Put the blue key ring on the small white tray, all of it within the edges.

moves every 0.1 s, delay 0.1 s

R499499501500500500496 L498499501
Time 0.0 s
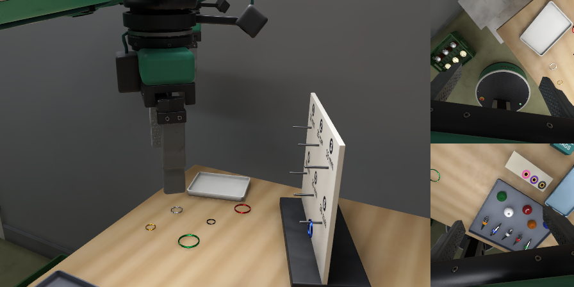C522 R487543353500600501524501403110e423501285 L484548487500600499523499403110e407505539

R501501503500500498500
R505505507500501495490
R511511512501503491500
R517517518501504487489
R520520522501504485500
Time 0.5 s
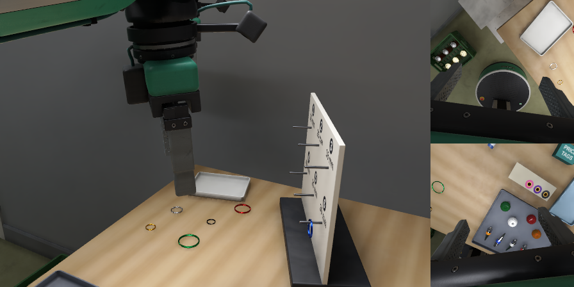C522 R491547357510600502521499402088e424501286 L484548487500600499523499403110e407505539

R521522524501505483489
R522522525502505482500
R522522526502505482489
R522522525501506481500e515504515
R523522525501505481490
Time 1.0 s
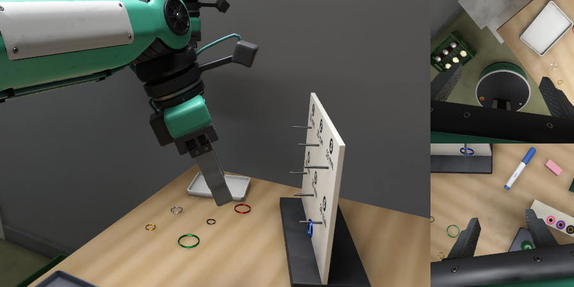C522 R504560370540592501511496401064e429505290 L484548487500600499523499403110e407505539

R523521524502505482500
R523521523502505482500
R525521521501505481500
R526521519501505481500
R526520515502505482500
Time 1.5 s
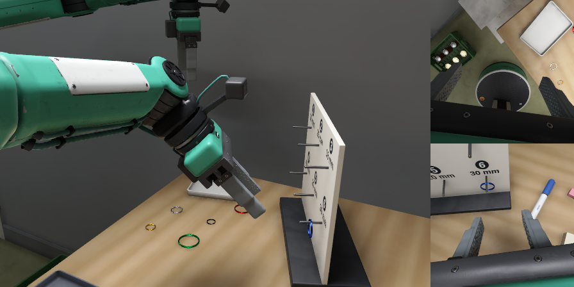C522 R518573382568573498500497400054e438511300 L484548487500600499523499403110e407505539

R526518510502505484500
R521514505501504487500
R515508502500502490500
R508503500500501494500
hold
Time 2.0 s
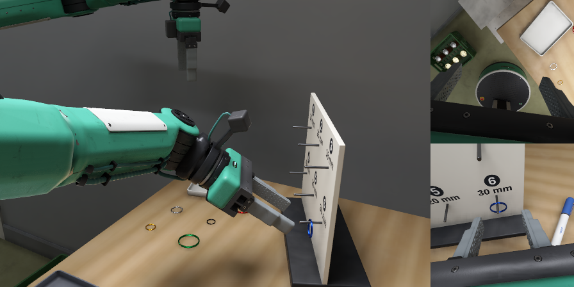C522 R530581387583555494493500400054e445521310 L484548487500600499523499403110e407505539

hold
R499499500
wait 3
R498498500
hold
hold
R500499501500500500495
R505503502
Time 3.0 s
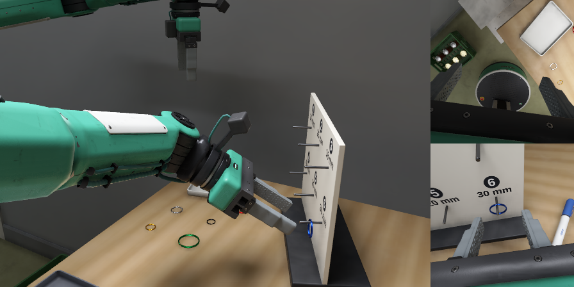C522 R530581386584554494493500400054e444521310 L484548487500600499523499403110e407505539

R511509503500500500494
R514512503
R515511503500500500497
R512507501
R508505500
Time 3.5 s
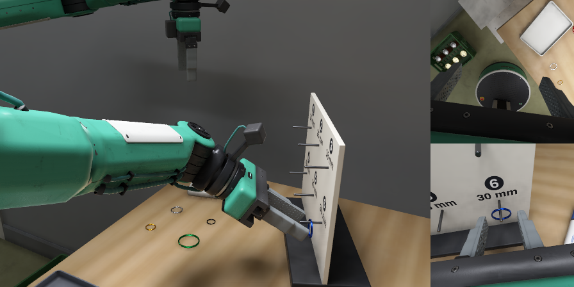C522 R536586388584555494493500400042e447523314 L484548487500600499523499403110e407505539

R503502500
hold
hold
R499498500500500499484
hold
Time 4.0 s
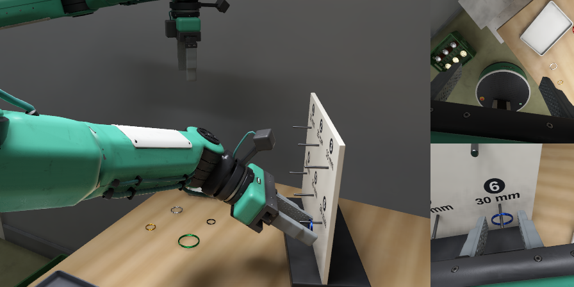C522 R538588388584554494493500400042e447524315 L484548487500600499523499403110e407505539

R499499500
hold
hold
R499499500500500500495
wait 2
R492497500
R485494501
R479492503500500502500
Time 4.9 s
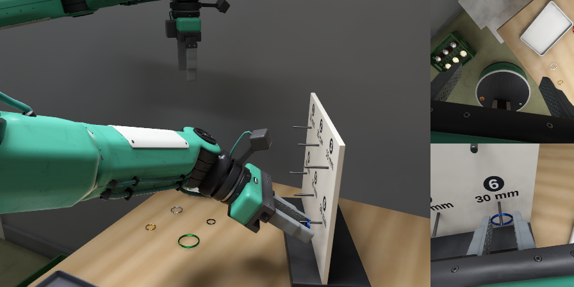C522 R537587387584554494493500400029e447524314 L484548487500600499523499403110e407505539

R475492506500500505500e500490499
R472494515500499510500
R472495526500498514500
R476498535500498517500
R479501540500498518500
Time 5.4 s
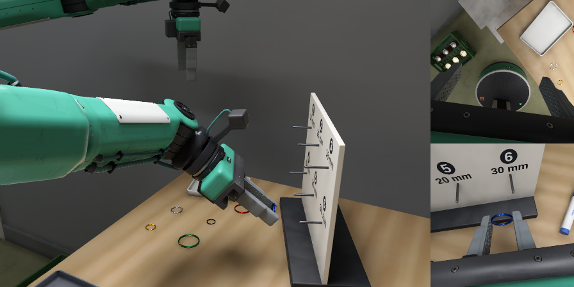C522 R522584398571570496495499400029e448518317 L484548487500600499523499403110e407505539

R483503541500498518500
R486504541500498518500
R488504541500498517500
R488505542500498517500
R489506542500498517500
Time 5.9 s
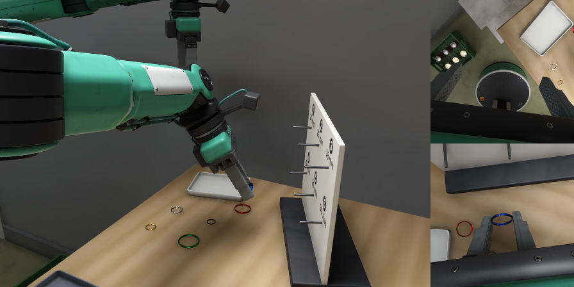C522 R515587418547588498499498400029e454517332 L484548487500600499523499403110e407505539

R490507542500498517500
R490509541500498517500
R490509540501498517500
R491511540501498517500
R491513539500498517500
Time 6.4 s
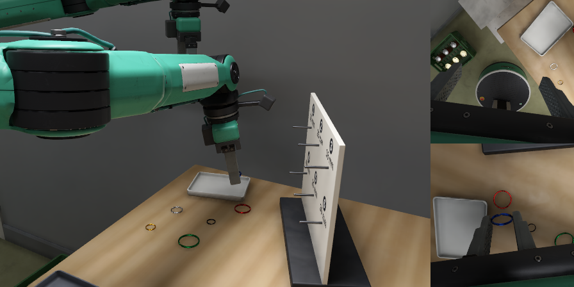C522 R509592444512599499504499400029e457524363 L484548487500600499523499403110e406505539

R491513535500498515500
R492513529500499513500
R493511519500499510500
R494508511500499506500
R497504503
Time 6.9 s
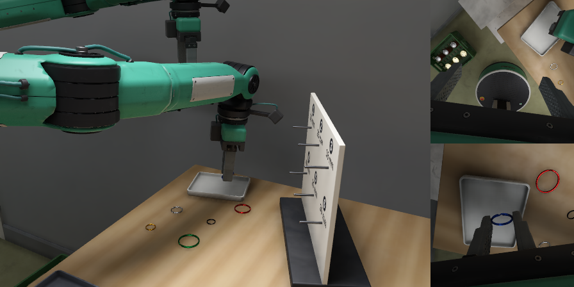C522 R506599458490600499507499400029e454530384 L484548487500600499523499403110e406505539

hold
R499499498
hold
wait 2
R499498498
hold
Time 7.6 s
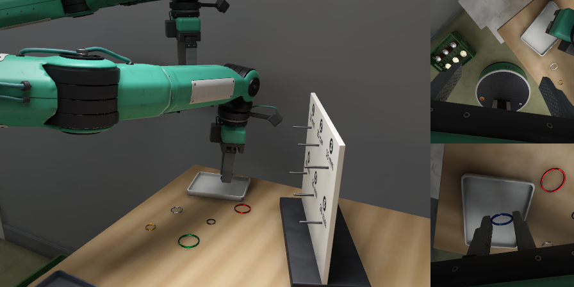C522 R506600458490599499507499400029e453531386 L484548487500600499523499403110e406505539

hold
R498499498
hold
hold
R498504501
R498509503
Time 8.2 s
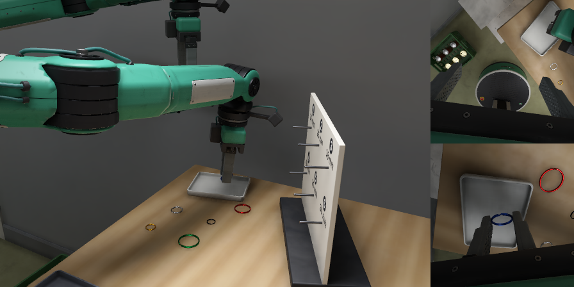C522 R506600458490599499507500400029e453531385 L484548487500600499523499403110e406505539

R499511502
R499510501
R498509500
R498506499500500500512
R499503498 L499499499
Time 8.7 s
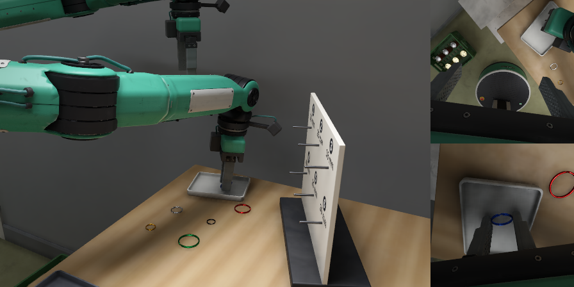C522 R506606459489599499507499400033e452534389 L484548487500600499523499403110e406505539

hold
hold
hold
hold
R498491498
R499483498500500500515
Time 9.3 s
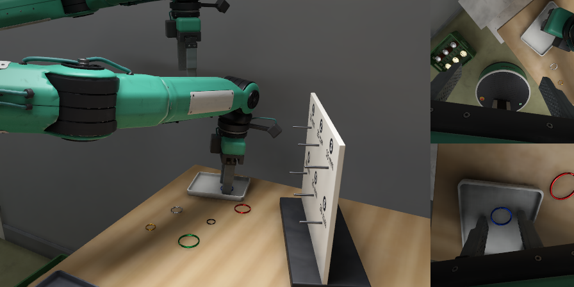C522 R506607459489599499507499400041e451535389 L484548487500600499523499403110e406505539

R501473495
R502467492501500500539
R504466488
R506469485
R505477487
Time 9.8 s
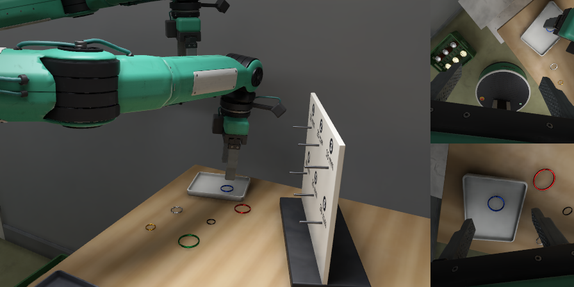C522 R507593456490599499507500400080e454528383 L484548487500600499523499403110e406505539

R504486490
R501493495
hold
hold
hold
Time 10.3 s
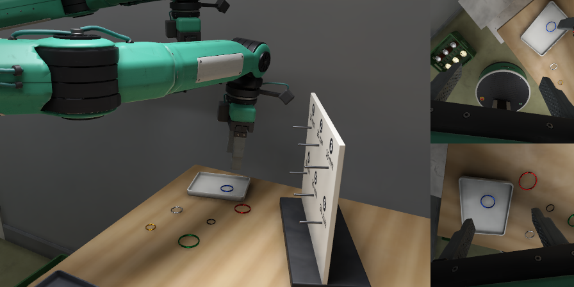C522 R510586452489599499507500400080e455524380 L484548487500600499523499403110e406505539

hold
hold
hold
hold
hold
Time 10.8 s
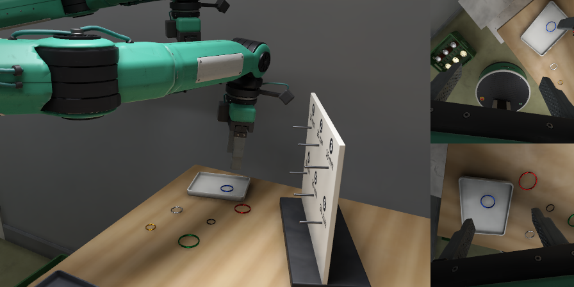C522 R510586452489599499507500400080e455524380 L484548487500600499523499403110e407505539

hold
hold
hold
hold
hold
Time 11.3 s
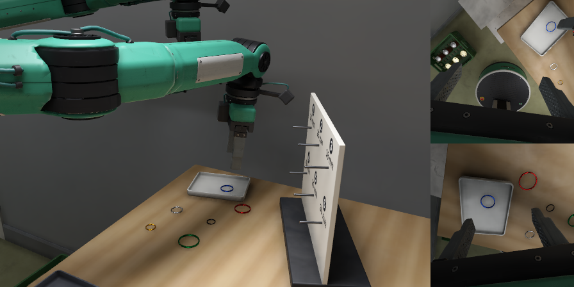C522 R510586452489599499507500400080e455524380 L484548487500600499523499403110e407505539

done
